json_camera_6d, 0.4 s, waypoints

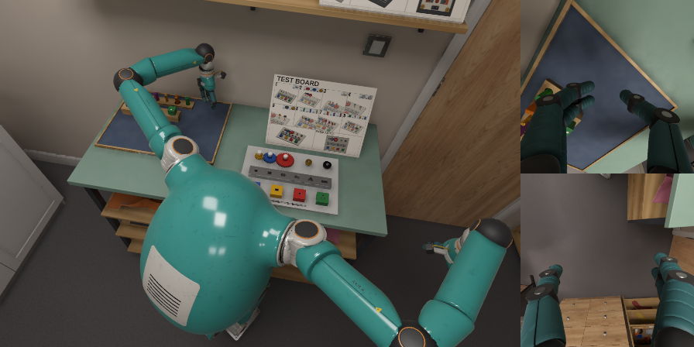R 482 271 846, -6 60 80, 17 -78 60, 126, tips 0 -75 146, 12 74 147, -12 74 147. L -220 -308 1333, -5 60 80, 49 71 -51, 36, tips 0 27 145, 12 -26 147, -12 -26 146. Base. Camera 1824, 5 -60 -80
{"right": {"position": [0.482, 0.271, 0.846], "rotation": [-0.983, -0.174, 0.057, 0.173, -0.784, 0.596], "gripper": 0.126, "thumb": [0.000, -0.075, 0.146], "index": [0.012, 0.074, 0.147], "middle": [-0.012, 0.074, 0.147]}, "left": {"position": [-0.220, -0.308, 1.333], "rotation": [0.871, -0.363, 0.332, 0.489, 0.711, -0.506], "gripper": 0.036, "thumb": [0.000, 0.027, 0.145], "index": [0.012, -0.026, 0.147], "middle": [-0.012, -0.026, 0.146]}, "base": [0.000, 0.000, 0.000]}

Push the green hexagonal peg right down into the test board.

{"right": {"position": [0.478, 0.269, 0.844], "rotation": [-0.983, -0.171, 0.060, 0.173, -0.784, 0.596], "gripper": 0.126, "thumb": [0.000, -0.075, 0.146], "index": [0.012, 0.074, 0.147], "middle": [-0.012, 0.074, 0.147]}, "left": {"position": [-0.223, -0.309, 1.334], "rotation": [0.871, -0.365, 0.329, 0.489, 0.709, -0.508], "gripper": 0.036, "thumb": [0.000, 0.027, 0.145], "index": [0.012, -0.026, 0.147], "middle": [-0.012, -0.026, 0.146]}, "base": [-0.025, 0.048, 0.004]}
